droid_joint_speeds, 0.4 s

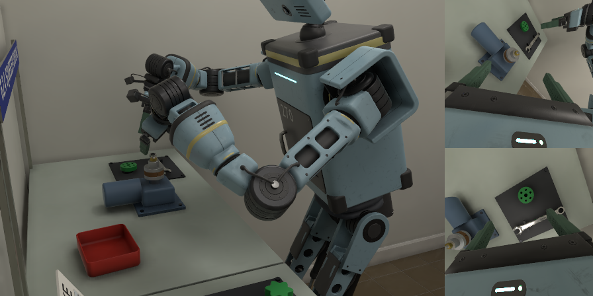R joints 80 52 -54 107 -115 98 51, 521 -302 182, 31 -3 -95, -10 -99 -1, 110. L joints 70 25 -36 102 -96 85 15, 492 41 245, 7 -76 -65, -70 -50 51, 110. Torso joints 483. Base. Camera 575 1161 570, -21 -93 -31, -98 22 0

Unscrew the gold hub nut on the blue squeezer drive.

[0.00, 0.00, 0.00, 0.00, 0.00, 0.00, 0.00, 0.00, 0.50, -0.39, -0.65, -0.15, -0.44, 0.32, 0.64, 0.00, 0.000, 0.000, 0.000, 0.000]
